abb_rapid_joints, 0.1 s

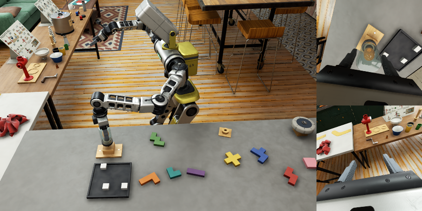R joints 53 89 -41 113 -126 60 50, 506 -471 259, 80 -25 -55, -30 -95 0, 79. L joints 85 54 -70 67 -99 104 -164, 520 412 160, 0 0 -100, -8 100 0, 72. Torso joints 409. Base. Camera 469 1385 1088, -18 -75 -64, -96 26 -3
T_ROB_R: MoveAbsJ [53.1,88.5,-40.5,113.4,-126.2,60.5,49.5], vmax, fine, tool0;
T_ROB_R: g_MoveTo 79.1;
T_ROB_L: MoveAbsJ [85.4,53.6,-70.3,67.0,-99.0,103.6,-163.5], vmax, fine, tool0;
T_ROB_L: g_MoveTo 71.6;
Set_torso [409.3];
Set_base [0.0,0.0,0.0];

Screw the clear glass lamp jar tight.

T_ROB_R: MoveAbsJ [53.1,88.6,-40.6,113.4,-126.2,60.4,49.5], vmax, fine, tool0;
T_ROB_L: MoveAbsJ [86.1,53.5,-70.1,66.8,-99.0,104.3,-163.6], vmax, fine, tool0;
T_ROB_L: g_MoveTo 75.6;
